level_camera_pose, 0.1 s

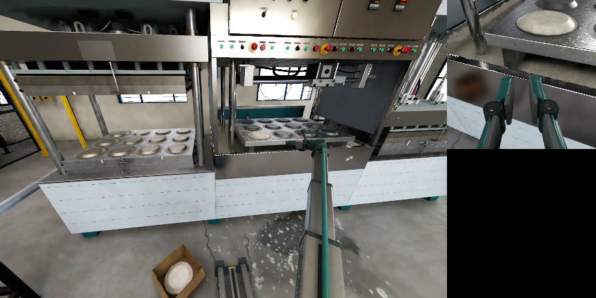R 495 443 1039, -47 24 85, 88 -1 48, 16. Base. Camera 1510, 0 43 90, 100 0 0
R624611510453524585588499548016 B500500500

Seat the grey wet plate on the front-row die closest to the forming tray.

R624611510453525585588499548016 B535500500
